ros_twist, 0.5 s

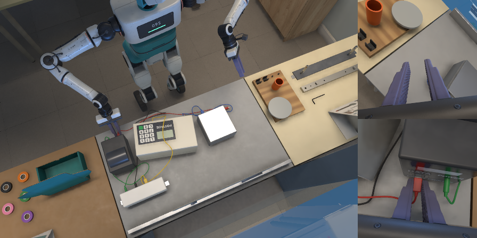R 457 -436 59, 47 -4 -88, -10 -100 0, 16. L 512 332 214, 68 14 -72, 62 -63 46, 30. Base. Camera 993 -302 1458, -31 15 -94, 47 88 -1

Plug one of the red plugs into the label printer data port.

right_twist: {linear: {x: 0.017, y: -0.001, z: -0.002}, angular: {x: 0.00, y: -0.01, z: 0.00}}
right_gripper: {position: 0.009}
left_twist: {linear: {x: 0.000, y: 0.000, z: 0.000}, angular: {x: 0.00, y: 0.00, z: 0.00}}
left_gripper: {position: 0.030}
cmd_vel: {linear: {x: 0.000, y: 0.000}, angular: {z: 0.000}}
